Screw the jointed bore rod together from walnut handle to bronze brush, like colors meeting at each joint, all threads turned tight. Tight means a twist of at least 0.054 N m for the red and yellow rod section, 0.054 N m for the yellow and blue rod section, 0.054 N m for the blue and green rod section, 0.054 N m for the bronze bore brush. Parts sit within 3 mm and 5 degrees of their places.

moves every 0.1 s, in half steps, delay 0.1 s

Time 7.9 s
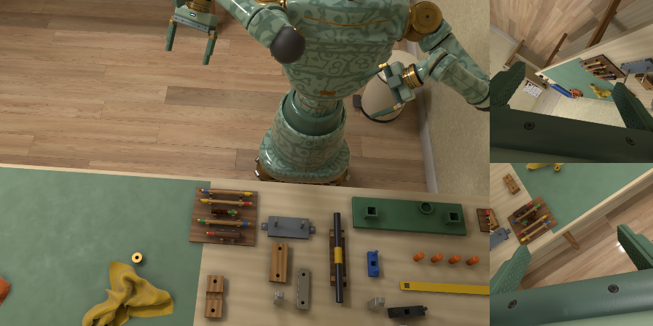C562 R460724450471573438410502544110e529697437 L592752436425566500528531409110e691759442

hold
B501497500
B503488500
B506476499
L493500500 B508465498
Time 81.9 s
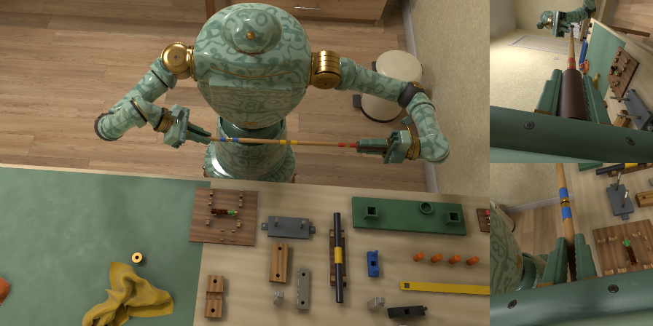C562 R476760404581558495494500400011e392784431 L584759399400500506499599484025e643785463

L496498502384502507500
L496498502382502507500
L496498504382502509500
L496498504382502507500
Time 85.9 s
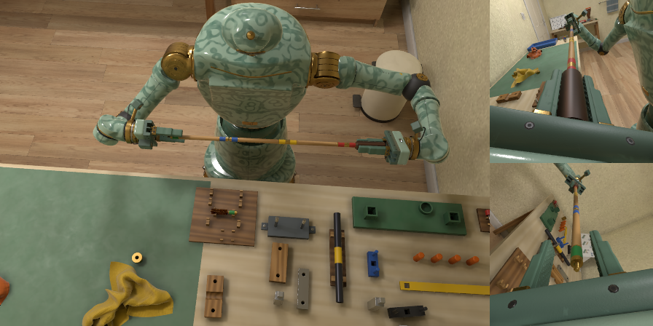C562 R457761407600502492501402482046e396816455 L583759399400501506506534594025e645777465

R500498502474500496500 L500498502614500495500
L498498502614500495500
L498498502614500495500
L500498502608500496500
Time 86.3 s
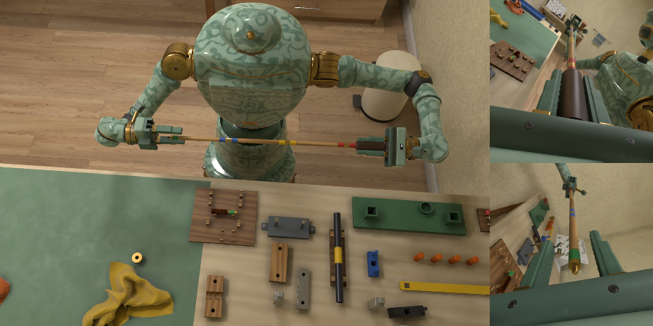C562 R457761407600498493498400499046e399819455 L583759399400501507505450586025e646774466

L500498502566500499500
L500498502524500500500
hold
hold
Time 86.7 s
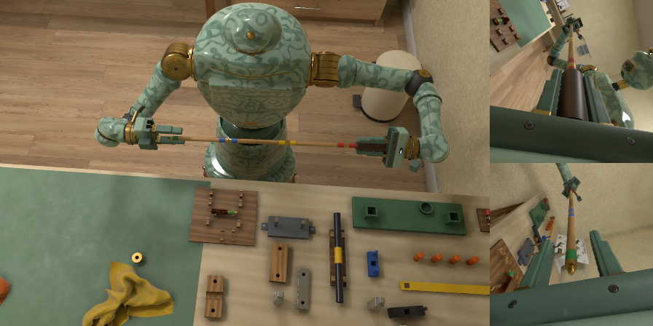C562 R457761407600499493498400498046e399819455 L583759399400502507503419559025e646772466

R502500496500498500500
R501500490
R501500488498496500500
R501500490498496500460
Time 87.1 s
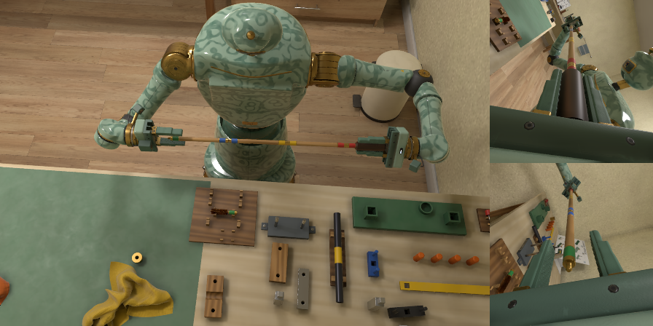C562 R457761406600499494498400498046e399819454 L583759399400502507503419559025e646772466

R502500494500498500460
R502498500500500500460
R500498502500502500487
R500498502508502499500 L500498502492500503500
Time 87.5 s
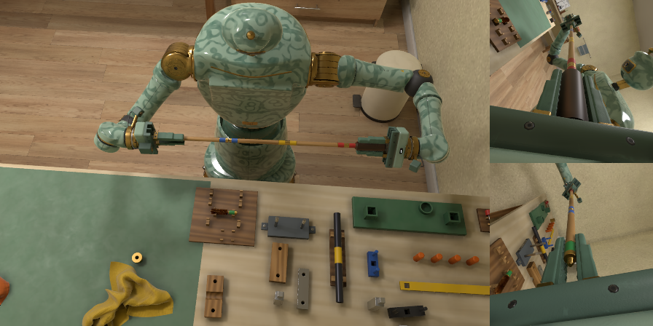C562 R458761404600499496498400499012e399818452 L583759399400501507503419559025e646772466

R500498504548500498500 L500498502450500506500
R500498506592500497500 L500498502406500507500
R501500510612502496500e489498513 L500496502388500508500e500508500
R501500510616502495500e491498513 L500498500386500509500
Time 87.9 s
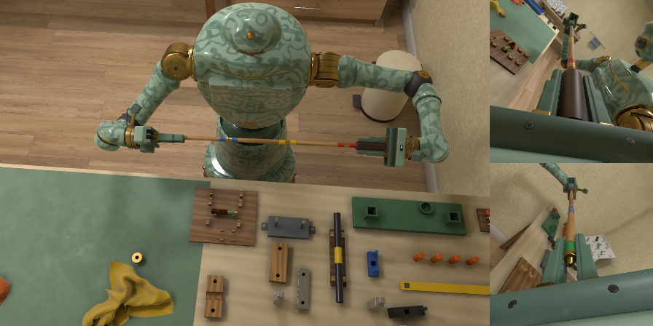C562 R458761405600499495496412453012e398817454 L583759399400501507506456589025e646774466

R501500508616500493500 L500498500386500509500
R501500508616500493500 L500498500384500509500
R500498506616500495500 L500498500384498509500
R500498504616498493500 L500498500384498511500
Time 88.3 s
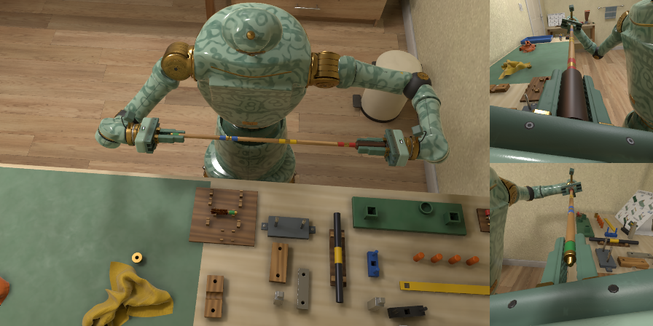C562 R458761407600498493493480402012e396817457 L583759399400501507507540591025e646775465

R500500502616498493500e483486509 L500498500384500509500
R500500502616498495500 L500498502384500509500
R500500502614498493500 L500498502384500511500
R500500502614498493500 L500498502384500509500
